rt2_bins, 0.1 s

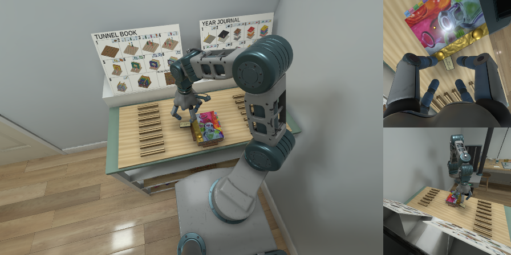R 469 92 122, -2 -4 -100, -31 95 -3, 66, tips 0 -42 157, 42 0 157, 0 43 157, -42 0 157. Base. Head -10 58. Camera 8 151 738, 52 -9 -85, -17 -99 0

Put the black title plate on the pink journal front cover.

0 128 134 124 127 128 142 150 128 128 128 128 128 128 128 128 128 128 128 128 128 128 128 128 128
